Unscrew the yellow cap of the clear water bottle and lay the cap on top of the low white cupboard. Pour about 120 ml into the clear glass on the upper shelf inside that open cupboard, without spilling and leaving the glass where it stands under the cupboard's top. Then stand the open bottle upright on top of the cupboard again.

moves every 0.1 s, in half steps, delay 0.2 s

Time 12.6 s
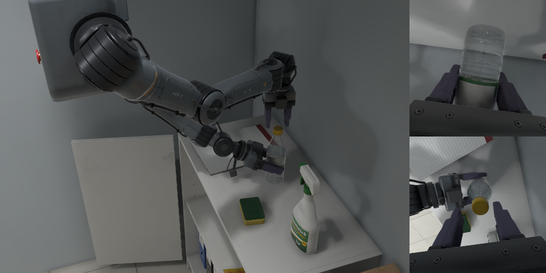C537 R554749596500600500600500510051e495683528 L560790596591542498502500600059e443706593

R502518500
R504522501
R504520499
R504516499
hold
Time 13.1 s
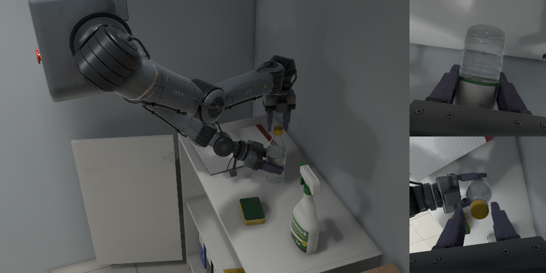C537 R554753596500600500600500510044e496682529 L560790596591542498502500600059e443706593

hold
hold
R500500500500500500493
hold
hold
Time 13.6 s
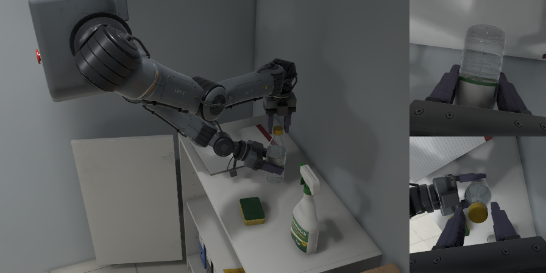C537 R555755596500600500600500510044e496681529 L560790596591542498502500600059e443706593

hold
R500500500500500500493
hold
R500500500500500500493
hold
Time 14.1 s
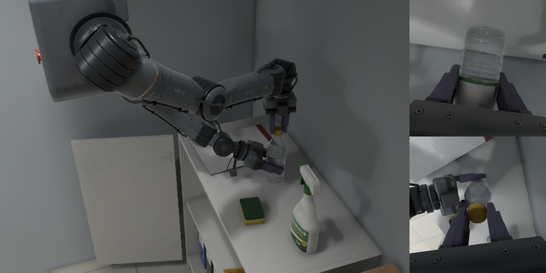C537 R555755596500600500600500510031e496681529 L560790596591542498502500600059e443706593

hold
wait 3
R500500500500498500500
R500500500500488500500
R500500500500472500500
R500498500498452500500 L500502498
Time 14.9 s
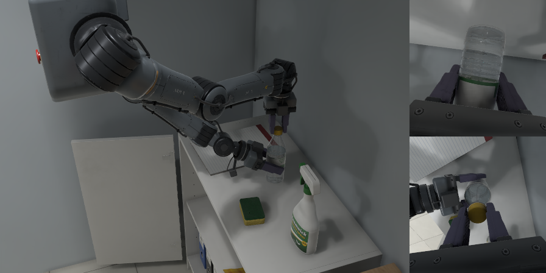C537 R555755596500600500600500510031e496681529 L560790596591542498502500600059e443706593

R500498498498434500500
R500498498500414500500e522482497 L500502498500504502504
R500498498500398500500 L500502498500506500500
R500498500500392500500
R500498500500392500500
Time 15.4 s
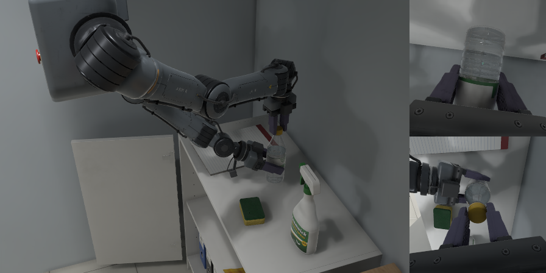C537 R555754596501600500583499556031e500678529 L560790596591542500500500600059e443706592

R500498500500394500500
R500498500500394500500
R498498500500394500500
R498498500500396500500e509476510
R500498500498394500500e503490505
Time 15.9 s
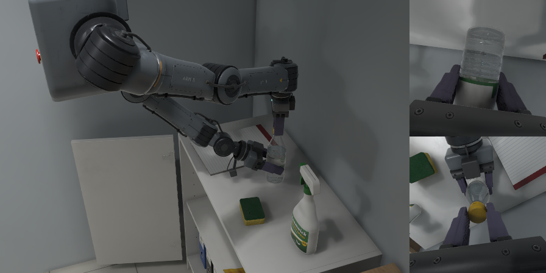C537 R555754596501600501484500599031e507668531 L560790596591542498502500600058e444706593

R500498500500394500500e500500502
R498498500500394500500e500498500
R500498500500394500500e500496502
R500498500500394500500e500500502
R500498500500394500500e500500500
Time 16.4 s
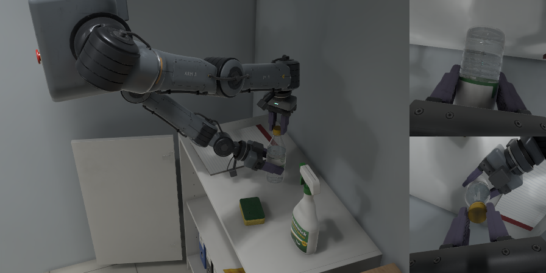C537 R555754596501600501407500538031e507666532 L560790596591542498502500600058e444706593

R500498500500394500500e500498502
R500498500500394500500e500496502
R500498500500394500500e500500500
R500498500500394500500e500502500
R500498500500394500500e500500502
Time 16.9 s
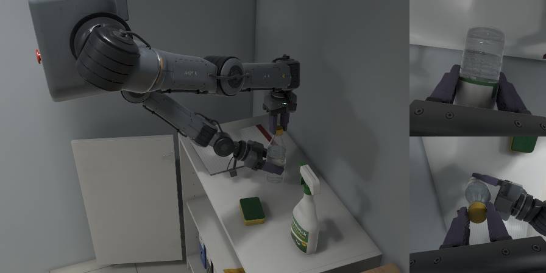C537 R555754596500600501420500440031e507666532 L560790596591542498502500600058e444706593

R500498500500394500500e500498502
R500496500500394500500e500500500
R500496500500394500500e500502498
R500496500500392500500e500498500
R500496500500392500500e500496502
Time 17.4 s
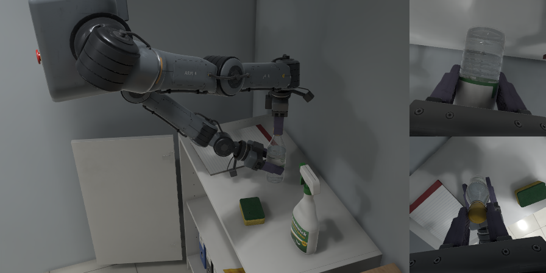C537 R555754596500600500509500400031e507666532 L560790596591542498502500600058e444706593

R500496500500394500500e500498502
R498500499500402500500e501498504
R500500500500440500500
R500500500500480500500
hold
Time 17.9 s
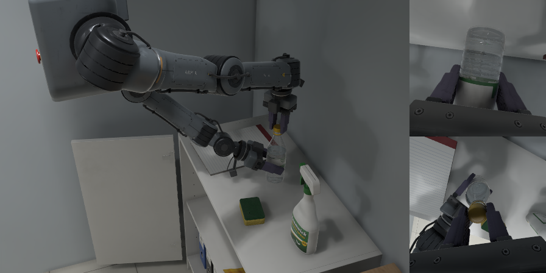C537 R555753596500600500584500445031e507666532 L560790596591542498502500600058e444706593

hold
R500482498 L498500500
R500462500 L498496500
R500446500e507498494 L500482500
R500442500e507494496 L502466500e464512488
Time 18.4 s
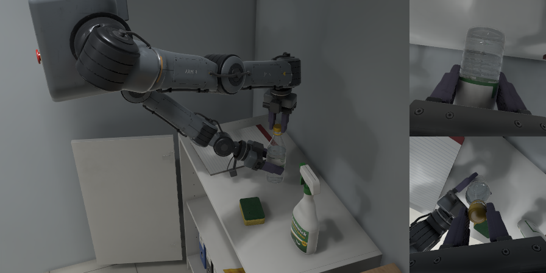C537 R555751596500600500588500453031e508665532 L560790596591542498502500600058e443706593

R501460498e504492499 L504466499e467510491
R500482500e502494501 L500476502
Re499498502 L500488502
L500496500
hold
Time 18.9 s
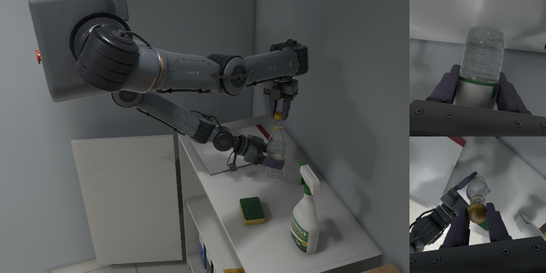C537 R555740596500600500588500453031e509664531 L559784596591542498502500600058e436708591

hold
hold
hold
L502498500
R502500500
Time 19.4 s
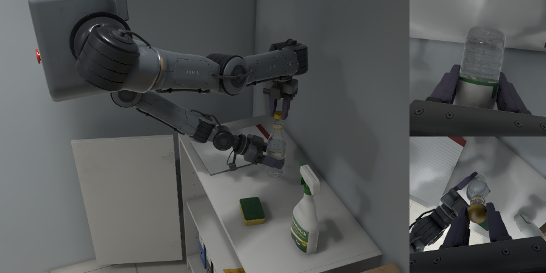C537 R555740596500600500588500453031e509664531 L559784596591542498502500600058e437708591

L502498501
hold
hold
L500500500
R498500499500504500500 L494500501
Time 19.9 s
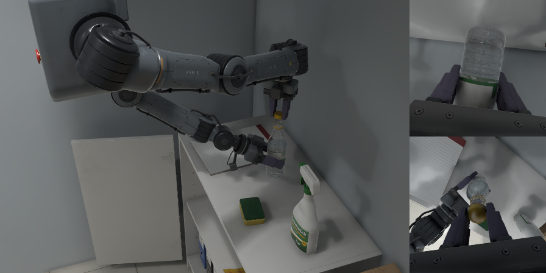C537 R555740596500600500588500453031e509664530 L560784596591542498502500600058e437708591

R495498497500512500500 L486498501
R486498493500524502500 L466496506
R478498487499538502500 L447496511
R471502482498552500500 L426498516
R467508481500562500500e462562487 L410498520
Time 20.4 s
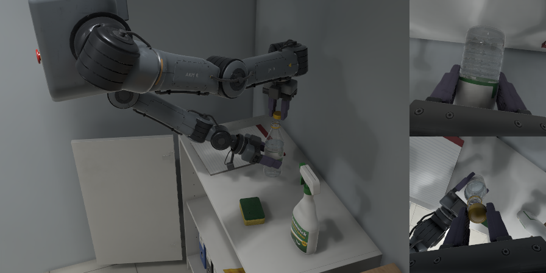C537 R554740595500600500583500444031e509667529 L556784596591542498502500600058e432709590

R466522477500566500500e451568485 L401498524
R466540477498568500500 L397498525500498498500
R466558479500570500500 L397498527
R468576479500570498500 L399498524
R468586479500568500500 L397500525
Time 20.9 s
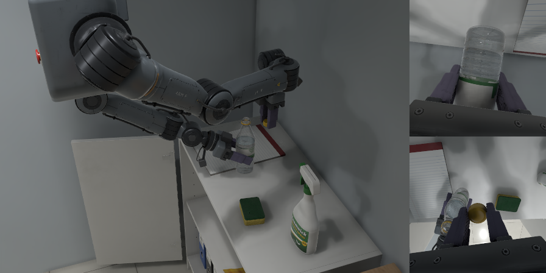C537 R545744589499600500538500408031e498682525 L531783602591542499501500600058e407711588

R469588481500568500500 L397500527
R468590479500570500500 L399498524500498500500
R468590479501570498500 L397498527
R468588479500568498500 L397500525
R469588481500568500500 L397500527
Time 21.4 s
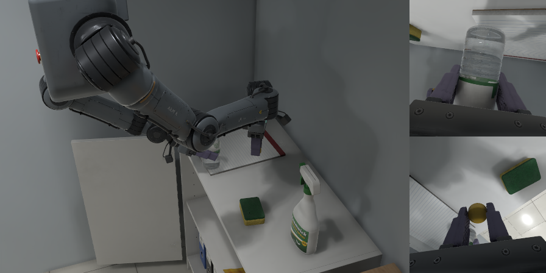C537 R535770582499600500465499406031e488697512 L499783609591542500500500600058e379705589

R471586482502566500500 L409498524
R475582481500560498500 L424498518
R480572484500548498500 L444498514
R486560491502534500500 L464498511e483488496
R490548494500520500500 L481500507e494496493
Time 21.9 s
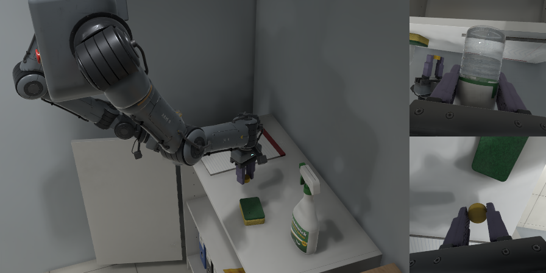C537 R527792577499600500420499441031e483701510 L475783615591542499500500600058e366698591

R498534499500510500500 L494500501e498498499
R500522502
R500512500
R498506500500498500516
R500504500
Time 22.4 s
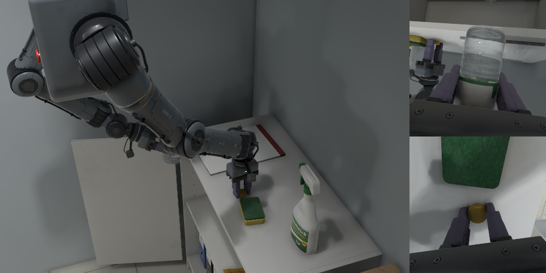C537 R525805576499600500410500457031e483698515 L470783616591542500500500600058e363696591

hold
hold
hold
hold
R502496501
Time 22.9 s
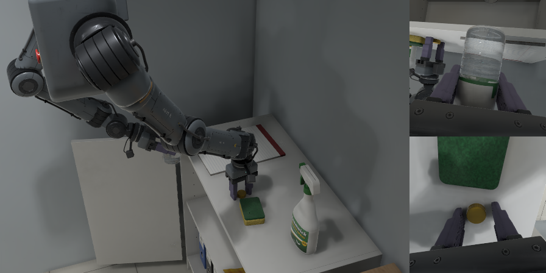C537 R524806576500600500410500456046e483698515 L470783616591542500500500600058e363696591

R502488501
R496478501501504498507
R485470499503510495500
R469464499508520492515
R452462499514532488500
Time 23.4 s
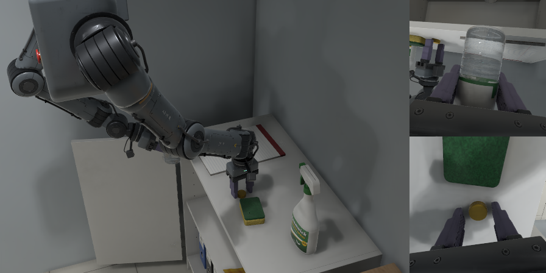C537 R524802576501600501409502458047e479702509 L470783616591542500500500600058e363696591

R438464499519544485509
R426468499526552481500
R422470500530558480508e425520419
R424472500535558483500
R429472503537556485508
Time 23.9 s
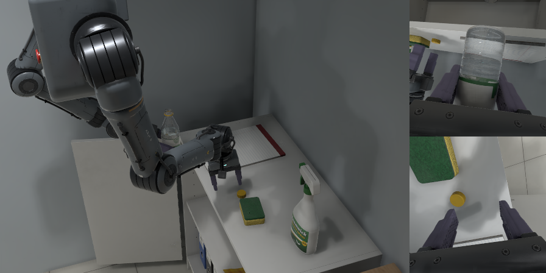C537 R511793576515598514402516491071e463711491 L470783616591542500500500600058e363696591

R435470501540556486500
R440470500543554490508
R446472499545552491500
R453472501544546494500
R462476503538538495500
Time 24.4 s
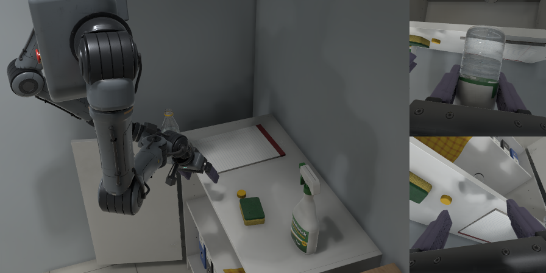C537 R492785575540586533416520550094e445712477 L470783616591542500500500600058e363696591

R475482500530530495500
R484488500520518497500
R492494500512510499500
R498498500
hold
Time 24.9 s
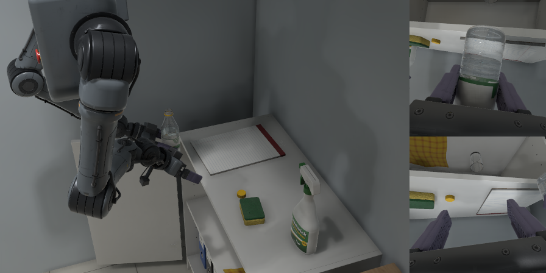C537 R482779575555571543438501578094e431709474 L470783616591542500500500600058e363696591

hold
R500502500 L500500500
R500506500e506510499 L500506500e500506498
R500514500e506518499 L500514500e498516499
R500522500e502524500 L500520500e498522499
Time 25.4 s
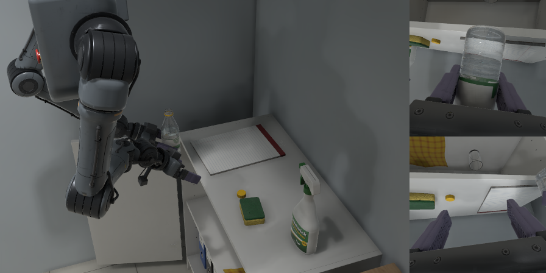C537 R482778575556570543439500579094e430709473 L470783616591542500500500600058e364696591

R500528500e500530500 L500526500e498528499
R500536500e500538500 L500534500e498536500
R500542500e500542500 L500542500e500540500
R500548500e500542502 L498546500e502544501
R500552502e501542504 L500550502e505544503
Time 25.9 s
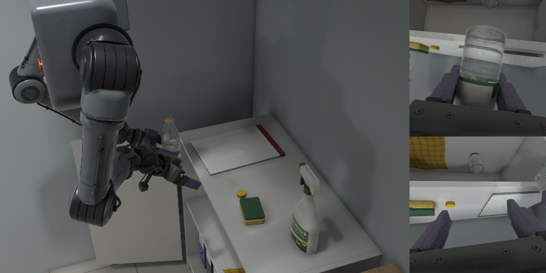C537 R482786575556570543439500579094e431717473 L470790616591542500500500600058e364704591

R500544502e500540502 L502542501e502542501
R502540501e500540500 L500540500e500540500
R500542500e500540500 L498540500e498540499
R500542500e500542500 L500540500e498540500
R500540500e500540500 L500538500e498540500
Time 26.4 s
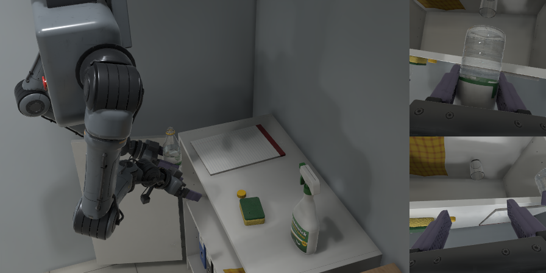C537 R482800575556570543439500579094e431731474 L470805616591542500500500600058e364718591

R500538500e500540498 L500536500e498538499
R500540500e500540500 L500538500e500540498
R500540500e500540500 L500538500e500540498
R500538500e500540498 L500536502e498538499
R500540500e500540500 L500538502e498540500
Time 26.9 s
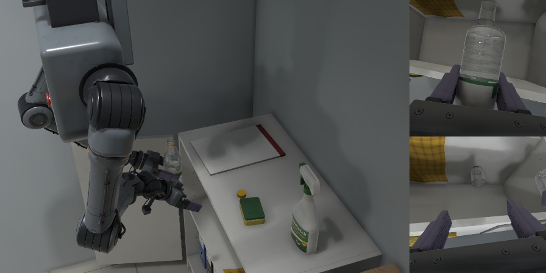C537 R482810575556570543439500579094e431740474 L470815616591542500500500600058e364727591

R500540500e500540500 L500540500e498540500
R500540502e502540500 L500540500e500540500
R500540500e502540500 L500538500e500538498
R500538500e500540500 L500536500e498538499
R500540500e498540500 L498540500e498540500
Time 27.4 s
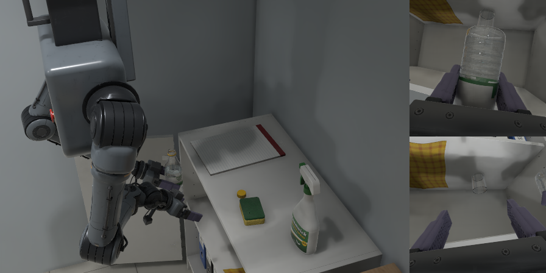C537 R482823575556570543439500579094e431753474 L470828616591542500500500600058e365741591

R500540500e500540500 L498538500e498540500
R500540502e500540500 L500538500e500540500
R500538502e500540500 L500536500e498538499
R500538500e500540498 L500538500e498540499
R500542500e500540500 L500540502e500540500
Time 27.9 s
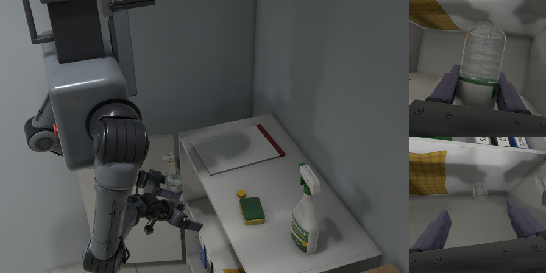C537 R482833575556570543439500579094e431762474 L470838616591542500500500600058e364750591

R500542500e500540500 L500540502e500540500
R502540501e500540500 L500540500e500540500
R500536500e500540498 L500536500e498538499
R500538500e500540498 L500536500e498538499
R500540500e500540500 L500538500e498540499
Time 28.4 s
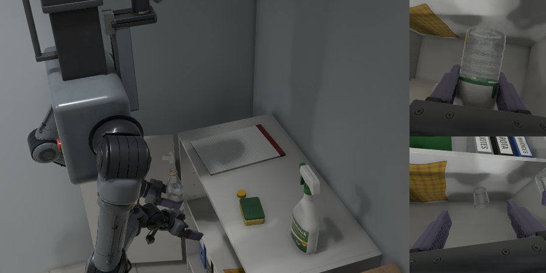C537 R482845575556570543439500579094e431776474 L470850616591542500500500600058e364763591

R500540500e500540500 L500540500e500540500
R500540500e500540500 L500538500e498538500
R500534500e500540498 L500532500e496536499
R500526500e499538496 L500524500e493532496
R500518500e500526498 L500516502e495524497
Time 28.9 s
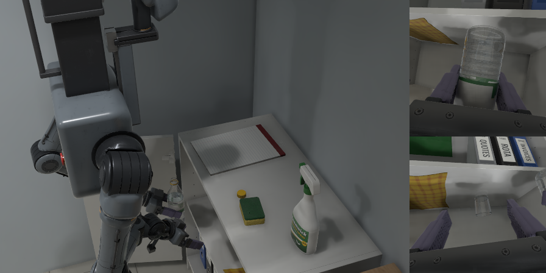C537 R482855575556570543439500579094e431785474 L470860616591542500500500600058e364772591

R500512500e500512500 L500510502e500512498
Le500504500
R500502502
hold
hold
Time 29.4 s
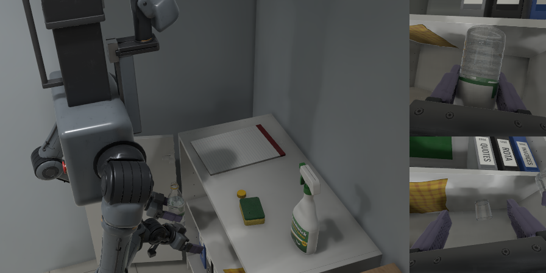C537 R482860575556570543439500579094e431791473 L470864616591542500500500600058e363778590

R507500502 L502496500504498501500
R511500503500498500500 L506490501509498504500
R520498506500496500500 L515482501516500506500
R529498509500496500500 L522476505523500509500
R536496512500496500500 L531476511528498512500
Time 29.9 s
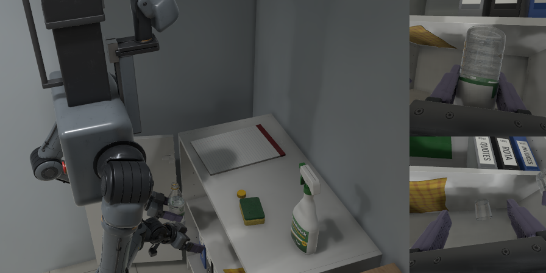C537 R483859576556570544439500579094e431791473 L471863616590543502499497600058e363777589

R541496515500494500500 L542480519532498513500
R543496514500494500500 L551490533532500513500
R543494514500494500500 L560500543532500513500
R541494517500494500500 L565510556532500513500
R541496515500494500500 L571518563530500513500
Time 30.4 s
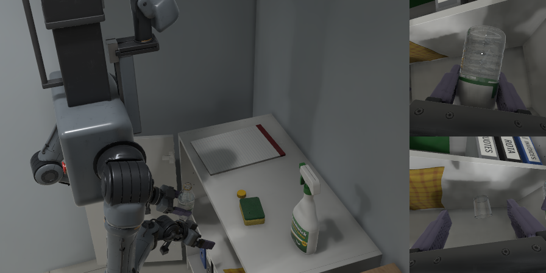C537 R492859579554570546435500576094e438793474 L480859620584552515501471596058e366778585

R541496515500494500500 L573520565530500513500
R541494515500494500500 L573520565530500513500
R536496512500494500500 L571520565530498515500
R531496511500496500500 L571520563530498515500
R522498507 L571518563530500513500
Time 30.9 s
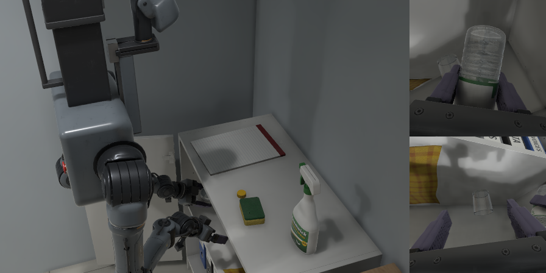C537 R504857583551571549431500572094e445793477 L500864638577555531507444583058e384789592

R514498505500498500500 L571518563530500513500
R505500503 L568518562530500513500
L564518552530500513500
L554520534528500514500
R500500500 L541520517526500512500
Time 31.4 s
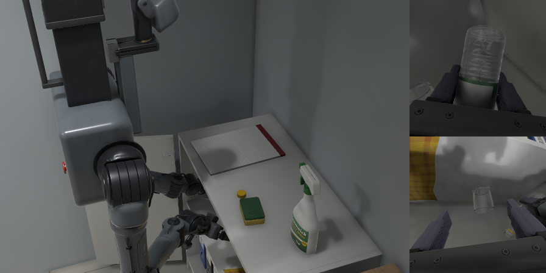C537 R509856585550571550429500570094e448794478 L520870656570554547516424563058e409794601

L525518500521500509500
L512514491516500506500
L504510491509498504500
L502506493505500503500
hold
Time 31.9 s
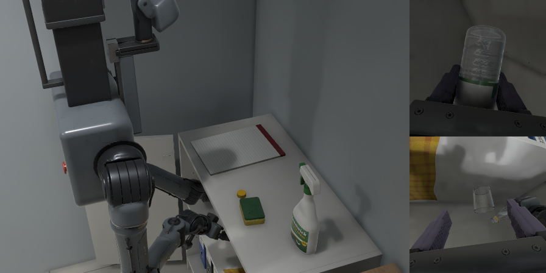C537 R509856585550571550429500570094e448794478 L530875660564548559524414544058e429792604

hold
hold
hold
hold
hold
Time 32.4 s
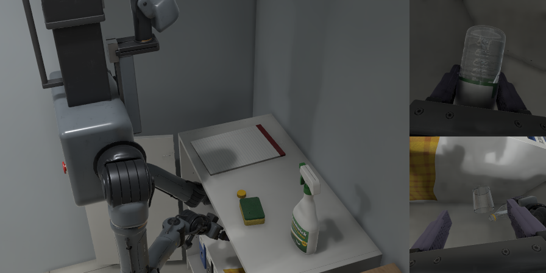C537 R509856585550571550429500570094e448794478 L530876659564548560526413542058e431792603

hold
L499496502507494504500
L497492503513488509500
L500490500510490506500
L500494502505496503500
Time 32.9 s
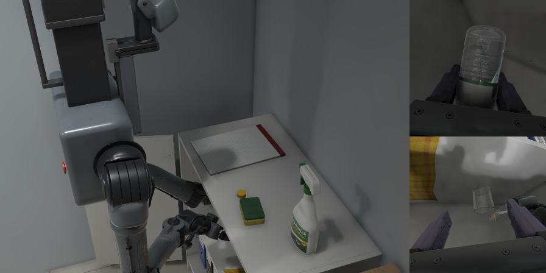C537 R509856585550571550429500570094e448794478 L530876660562548562526413541058e433791603

L499494504505500503500
L499492504
L500492502504500501500
L502492500504500501500
L502492500504500501500
